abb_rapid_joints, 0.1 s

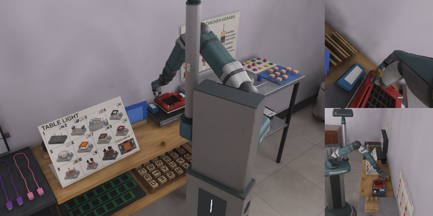R joints -70 51 94 -4 0, 259 604 120, 1 1 -100, 33 94 1, 10, tips 16 29 124, 15 63 125, 7 45 63. Torso joints 733. Base. Camera -952 -362 1033, 67 51 -54, 59 -81 -3
MoveAbsJ [-70.4,51.3,94.4,-3.6,-0.1], vmax, fine, tool0;
g_MoveTo 9.7;
Set_thumb [15.8,29.1,124.1];
Set_index [15.2,62.7,125.4];
Set_middle [6.7,44.7,62.6];
Set_torso [732.7];
Set_base [0.0,0.0,0.0];

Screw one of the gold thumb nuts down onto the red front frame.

MoveAbsJ [-70.3,51.5,94.3,-3.6,-0.1], vmax, fine, tool0;
g_MoveTo 0.0;
Set_thumb [15.4,28.5,124.3];
Set_index [15.1,62.2,125.7];
Set_middle [6.6,44.8,62.5];
